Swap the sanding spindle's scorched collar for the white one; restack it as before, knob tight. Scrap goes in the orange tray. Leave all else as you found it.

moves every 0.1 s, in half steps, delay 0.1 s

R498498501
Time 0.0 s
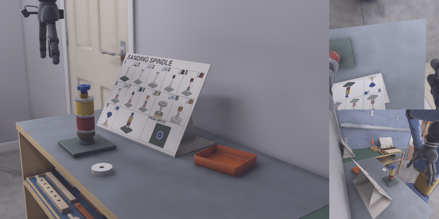C514 R402536576500600500458501591152t500408677i515590678m485590678e402437464

B504500494
B514501479
R500500500 B526502461
B534502449
B536502446
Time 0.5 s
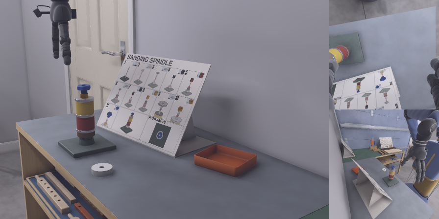C514 R418536570501600499466501594152t500408677i515590678m485590678e407437460

B532502452
B523502466
hold
hold
hold
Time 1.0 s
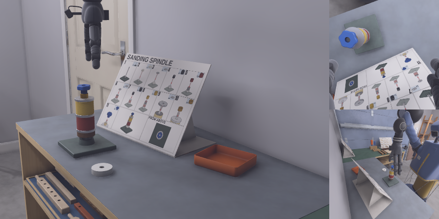C514 R442536557500600500477500597152t500408677i515590678m485590678e419437447

hold
hold
hold
hold
hold
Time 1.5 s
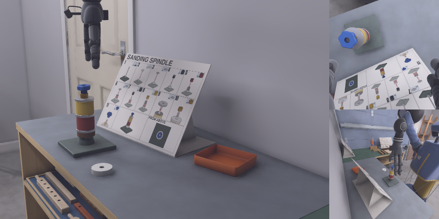C514 R442536557500600500477500597152t500408677i515590678m485590678e419437447

hold
hold
R494498490500508500500t500505500i500495500m500495500
R491496475500518500500t500512500i500488500m500488500e501492474
R486494459500528500500e495482459
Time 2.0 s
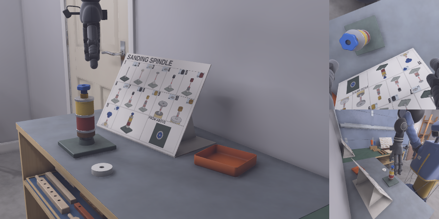C514 R441536556500600500481500598152t500411677i515587679m485587679e420437446

R482492453500534500500t500510499i500490499m500490499e503488452
R482492448500536500500t500508499i500489499m500489499e516500447
R485494449500536500500t500507500i500489500m500489500e517504449
R485494449498536501500t500506500i500488500m500488500e504492450
R484492452498536501500t500506500i500487500m500487500e492482454
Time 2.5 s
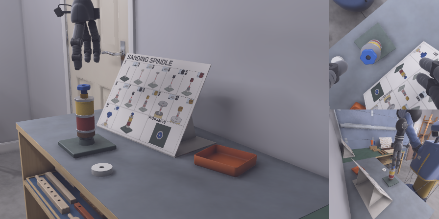C514 R438535542500600500513500599120t500426677i515569678m485569678e421434433

R483492461498530501500t500507500i500488500m500488500e495488462
R486496471500522500500t500508500i500488500m500488500e504500470
R494498485t500509500i500488500m500488500
Rt500509500i500488500m500488500
R497498502498500501500t500509500i500488500m500488500
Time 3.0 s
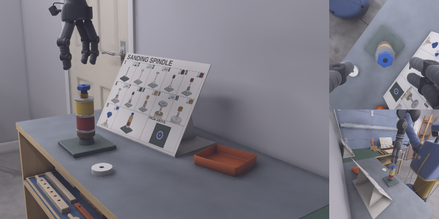C514 R436534534501600500533500594091t500438677i515551678m485551678e420432423

Rt500509500i500488500m500488500
Rt500510500i500495500m500495500
R498498501t500511500i500495500m500495500
Rt500512500i500497500m500497500
Rt500512500
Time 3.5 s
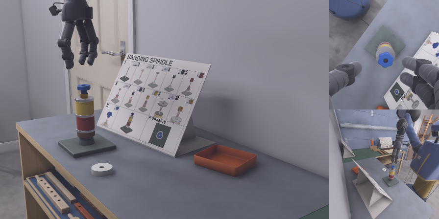C514 R436534534500600500533500594065t500452677i515539678m485539678e420432423

Rt500504499i500495499m500495499
Rt500501500i500499500m500499500
R498502501500506500500t500503500i500498500m500498500
R499508503500516500500t500510498i500495499m500495499
R501516502500526500500t500501500i500501500m500501500
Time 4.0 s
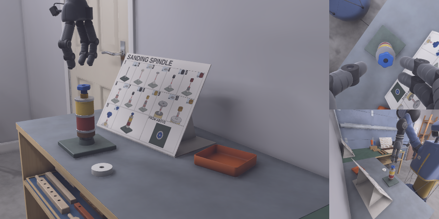C514 R436535534500600500536500593053t500461676i515535678m485535678e421432423

R503522501500534500500t500499500
R503526501500538500500t500497501
R501526502500538500500e523524503
R501526502500538500500e521522504
R501524502500538500500
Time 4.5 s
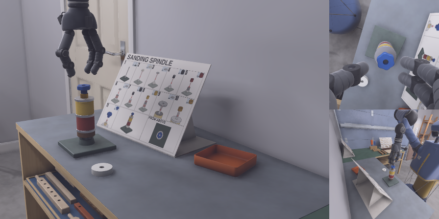C514 R437542534500600500565500576052t500462676i515536678m485536678e427438423

R503524501500536500500
R502522499500532500500
R498528501500522500500
R497538502e517522506
R499530503e512514505
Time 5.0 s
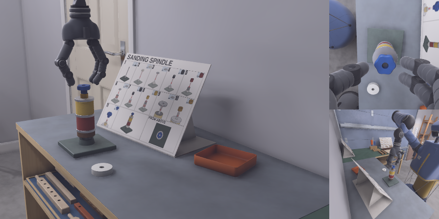C514 R438549534499600500583501556052t500462676i515536678m485536678e433444424

R499512503e508508502
Re504504500
R496498500
hold
hold
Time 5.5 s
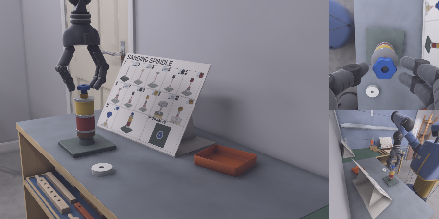C514 R438552534500600500583500556052t500462676i515536678m485536678e434445424

hold
R497496502
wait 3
R497500504
Rt500504500i500496500m500496500
R497498504
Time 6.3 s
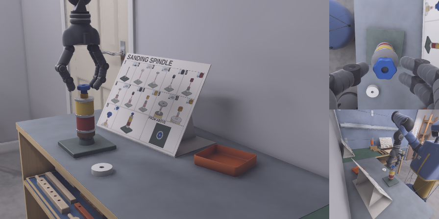C514 R438552534500600500583500556052t500462676i515536678m485536678e434445424

Rt500504500i500496500m500496500
Rt500504500i500496500m500496500
Rt500504500i500496500m500496500
Rt500504500i500496500m500496500
Rt500504500i500496500m500496500
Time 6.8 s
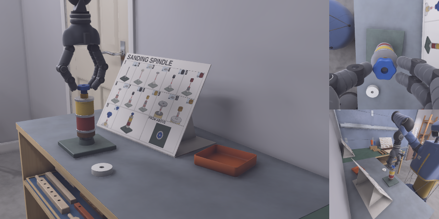C514 R438552534500600500583500556039t500469676i515530678m485530678e434445424

Rt500504500i500496500m500496500
Rt500504500i500496500m500496500
Rt500499500i500496500m500501500
Rt500503500i500499500m500498500
Rt500510497i500494498m500493498
Rt500517494i500489496m500487496
Rt500513495i500491497m500490497
Rt500514495i500490497m500489497
R497498502500494500500
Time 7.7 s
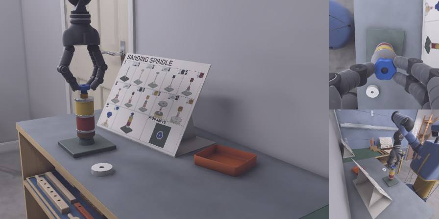C514 R438552534500600500583500556030t500474676i515525677m485527678e434445424

R497498502500484500500m500488497
R497498504499452498500t500514495i500490497
R497498504499418498500t500515495i500489497e481480506
R497498502500404500500t500516495i500489497m500487497
R497498504500402500500t500519493i500487496m500485495e474474503
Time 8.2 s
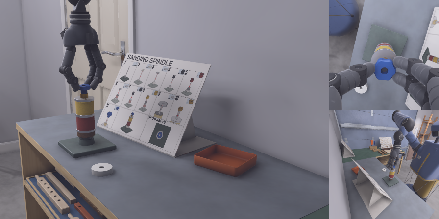C514 R438552534500600500558500581029t500474676i515524677m485526678e431443425

R497498504500402500500
R497496504502402499500i500489497e471472505
R497496504502400499500m500486496
R497498504502402499500
R496496505500402500500e470474508
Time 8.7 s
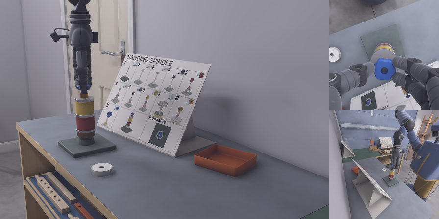C514 R438552534500600500470500595029t500473676i515523677m485525677e424435426

R497496506502398499500
R495498507502396499500e465472511
R496498505502396499500e463472512
R495496507502396499500
R495498507502398499500
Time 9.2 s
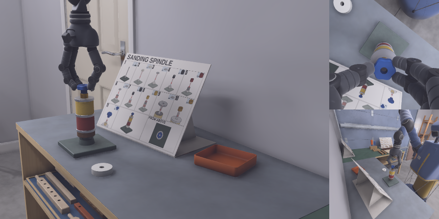C514 R438552534500600500405500531029t500473676i515523677m485525678e414427428

R494498506502396499500e463474516
R494498506502396499500e460472518
R494498506502396499500e461478517
R494498506502396499500e461480517
R494498506502396499500
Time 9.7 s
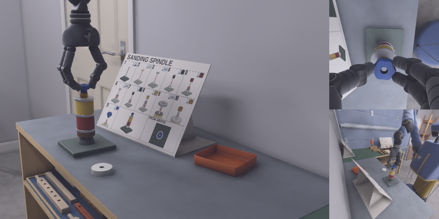C514 R438552534500600500421500439029t500473676i515523677m485525678e403420432

R492498507502396499500
R491498505502396499500e461482524
R491498505502398499500e457482526
R491498505502398499500e459486525
R491498505502396499500
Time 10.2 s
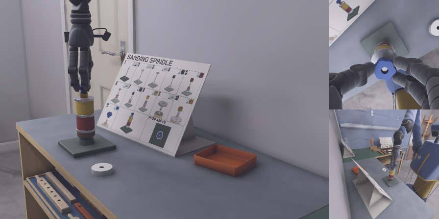C514 R438552534500600500505500400029t500474676i515524677m485526678e391414438

R490498503502396499500i500487496m500484495
R492498502500396500500
R492498502500396500500e461492533
R492498502501398502500e460494532
R495498503503424501500e476498523
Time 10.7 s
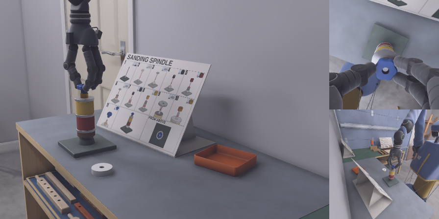C514 R438552534500600499586499449029t500475676i515525678m485527678e379411446

R495498503503466501500
R495498503501492502500
hold
Rt500516494
Rt500508498i500494499m500492498
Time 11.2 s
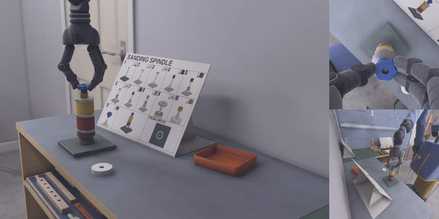C514 R438552534500600500598500481028t500475676i515525678m485527678e374410449

R495498503500504500500t500499500i500500501m500500501e520504491
R495498503500506500500t500498500i500502500m500502500e528506484
R497500502501508502500t500497500i500503500m500502500e531508482
R497500502501534502500t500496499i500503499m500503499e558516465
R498500501500572500500t500491500i500508499m500507499e579522453
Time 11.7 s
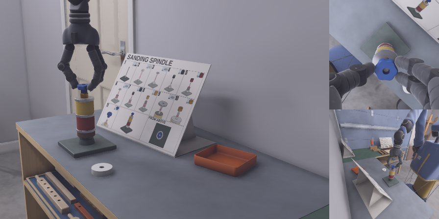C514 R438552534500600500597500475034t500473676i515528678m485531678e378411446

R499498498498598501500i500509499m500507499
R497498499498606501500t500494501i500507500m500505500
R497498502500606500500t500497501i500503501m500500501
R497498502500606500500i500500501
R498498501498604501500t500499500m500498500
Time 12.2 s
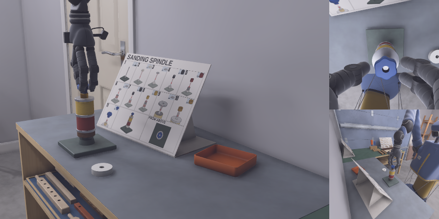C514 R438552534500600501539501408051t500464677i515537678m485537678e395416436

R498498501498604501500i500499500
R497498502500602500500e545526486
R497498502500600500500
R498498501498600501500
R498498501498602501500e537528493
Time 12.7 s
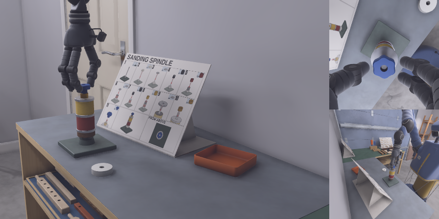C514 R438552534500600501446501416050t500463677i515536678m485536678e408423430

R498500501498600501500
R497500502498600501500
R498498501498602501500e536528495
R498498501498600501500
R497498502500600500500
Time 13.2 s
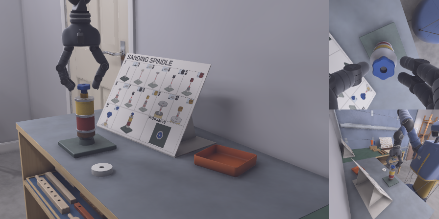C514 R438552534500600501400500496050t500463677i515536678m485536678e418430426

R498500501500600500500e533530497
R500498500498600501500
R498498501498600501500
R497498502498602501500e531530501
R498498501498602501500
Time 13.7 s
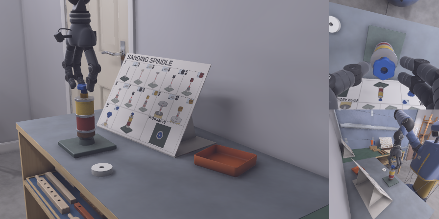C514 R438552534500600500439500579050t500463677i515536678m485536678e427438425

R497498502498600501500e526528501
R497500502500598500500
R498500501500598500500
R498498501498596501500e522528502
R498498501498596501500
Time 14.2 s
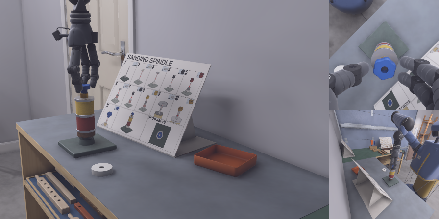C514 R438552534500600500528500596050t500463677i515536678m485536678e435446424

R497498502499580498500
R498498501500544500500
hold
hold
Rt500505500i500495500m500495500
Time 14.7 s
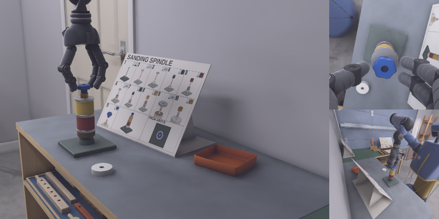C514 R438552534500600500568500573050t500463677i515536678m485536678e438451424

hold
Rt500505500i500495500m500495500
Rt500505500i500495500m500495500
Rt500505500i500495500m500495500
R497498502t500505500i500495500m500495500
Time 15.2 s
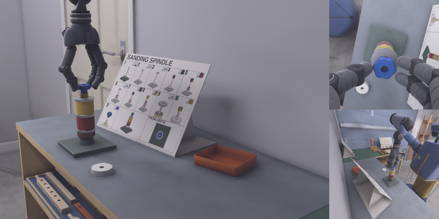C514 R438552534500600500568500573038t500470677i515530678m485530678e438451424

Rt500505500i500495500m500495500
Rt500499500i500499500m500495500
Rt500504499i500497499m500497499
Rt500510497i500493498m500494498
Rt500513496i500491497m500492497
Rt500511497i500492498m500493498
R498498501500498500500t500511497i500492498m500492498e495492503
R497498502500494500500e488482502
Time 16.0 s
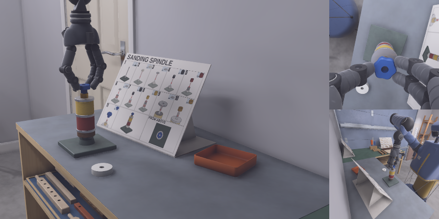C514 R438552534500600500568500573030t500473677i515526678m485526678e438451424

R497498502499478498500e475470505
R497498502500448500500e470466503
R497498502500424500500
R497498504502410499500t500512496i500491498m500490497e476474502
R497498504502402499500t500514495i500490497m500489496
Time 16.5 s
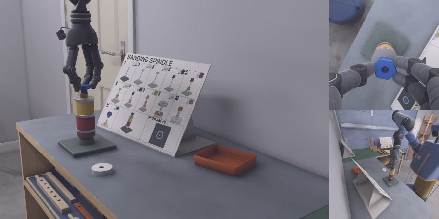C514 R438552534500600499538501592030t500474677i515526678m485526678e431443425

R497498502500404500500t500515495i500490497
R497498502500412500500m500489497e492492502
R495498503502412499500
R495496503502406499500m500489497
R495496503499402498500e470474508
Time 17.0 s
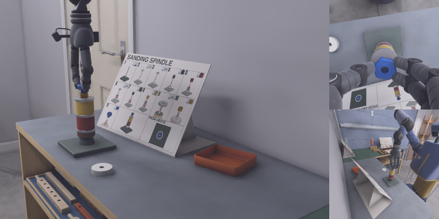C514 R438552534500600500454500589029t500474677i515525678m485525678e426438425

R495498503499400498500
R495498503500398500500e469472506
R494498501502398499500
R494496501502400499500e467474507
R494496501500398500500
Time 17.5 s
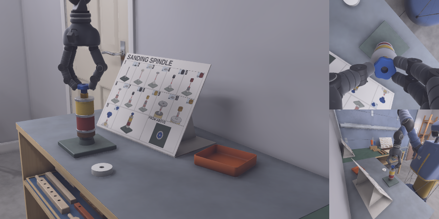C514 R438552534501600500401500514029t500473677i515524678m485525678e418430427

R494498501500398500500
R494498501500398500500e466476512
R494498501500398500500
R494498501502400499500e463476516
R496498500502400499500
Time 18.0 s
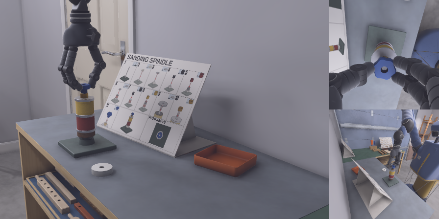C514 R438552534500600500431500427029t500473677i515524678m485525678e407423430

R494498501502396499500
R495498503500396500500e460480523
R497498502500394500500
R495498503502394499500
R497498502502394499500e457484526
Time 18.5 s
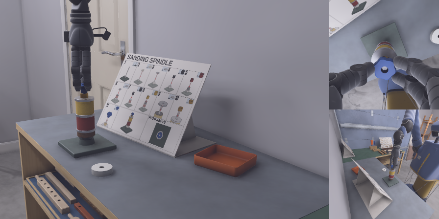C514 R438552534500600500522500402029t500474677i515525678m485525678e395416436

R497498502502394499500
R497498502502394499500
R497498502502394499500
R497498504500422500500
R497498504500464500500e485498518
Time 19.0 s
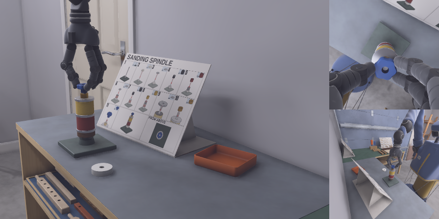C514 R438552534500600500594500466029t500474677i515525678m485526678e383412442

hold
hold
Rt500510496i500493498m500491497e515506494
Rt500503499i500498499m500497499e520506491
R497498504500504500500t500499500i500501500m500501500
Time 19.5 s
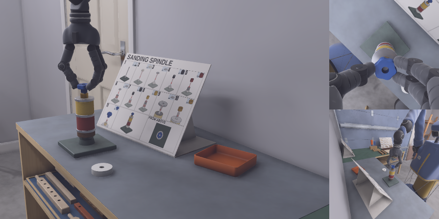C514 R438552534500600500598500481029t500474676i515525678m485526678e381411444

Rt500498500i500502500m500502500
R497498504500510500500t500497500i500504500m500503500
R497498502500522500500t500495500i500505500m500504500
R498498501500556500500t500491500i500509500m500509500
R498498501500590500500i500507500m500509500
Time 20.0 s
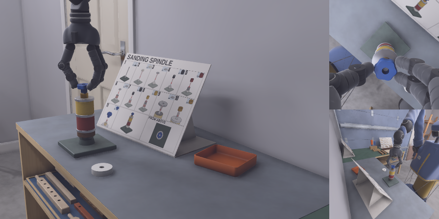C514 R438551534499600500596500473037t500470677i515529678m485530678e383412443

R500498500500604500500m500504500
R497498499498604501500
R496498500498602501500e544520480
R497498502500604500500
R498498501500602500500
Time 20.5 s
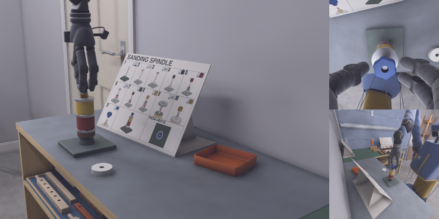C514 R438552534499600500537501407051t500463677i515536678m485536678e396416435

R498498501498602501500e543524487
R498498501498602501500
R497498504498602501500
R498500501498604501500e541528491
R498500501498602501500
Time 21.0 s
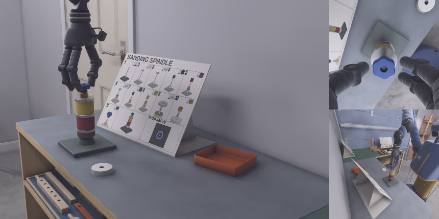C514 R438551534500600501444500417051t500463677i515536678m485536678e408423429

R497498502498602501500
R497498502498602501500e538528495
R498498501497604499500
R498498501497602499500
R497498502500602500500e536530494
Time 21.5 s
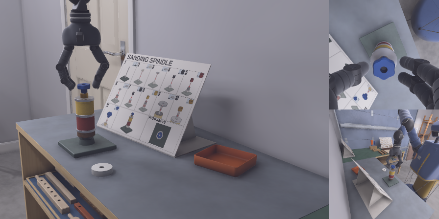C514 R438551534500600500400500500051t500463677i515536678m485536678e418430427

R498500501500600500500
R498498501498598501500e531530498
R498498501498598501500
R497498502500598500500e530530499
R497500502500598500500
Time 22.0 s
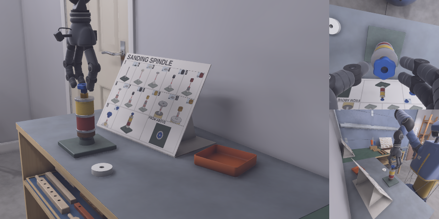C514 R438551534500600500441500581051t500463677i515536678m485536678e427438425

R496500500498598501500e526528501
R498498501498598501500
R498498501498598501500e526528501
R498500501500598500500
R497500502500598500500e523528501
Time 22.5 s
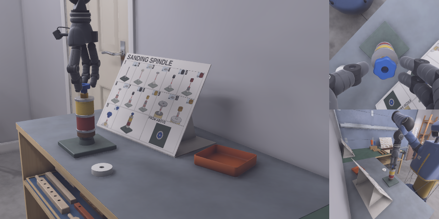C514 R438551534500600500530500595051t500463677i515536678m485536678e434445424

R497498502500582500500
R497496502500544500500
R498498501
hold
Rt500505500i500495500m500495500
